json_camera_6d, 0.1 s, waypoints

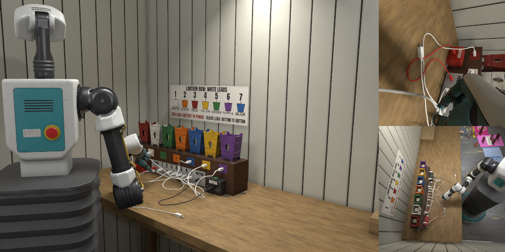R -192 213 1608, 60 68 42, -51 -7 86, 0, tips 15 38 124, 16 58 126, 7 45 63, -10 43 56, -22 42 51. Base. Camera 530, 0 -99 -14
{"arm": {"position": [-0.192, 0.213, 1.608], "rotation": [-0.615, 0.726, -0.308, -0.513, -0.071, 0.855], "gripper": 0.000, "thumb": [0.015, 0.038, 0.124], "index": [0.016, 0.058, 0.126], "middle": [0.007, 0.045, 0.063], "ring": [-0.010, 0.043, 0.056], "little": [-0.022, 0.042, 0.051]}, "base": [0.000, 0.000, 0.000]}

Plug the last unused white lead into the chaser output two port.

{"arm": {"position": [-0.202, 0.227, 1.677], "rotation": [-0.471, 0.796, -0.381, -0.719, -0.095, 0.689], "gripper": 0.001, "thumb": [0.018, 0.062, 0.114], "index": [0.021, 0.032, 0.115], "middle": [0.007, 0.045, 0.063], "ring": [-0.010, 0.043, 0.056], "little": [-0.021, 0.041, 0.051]}, "base": [0.000, 0.000, 0.000]}
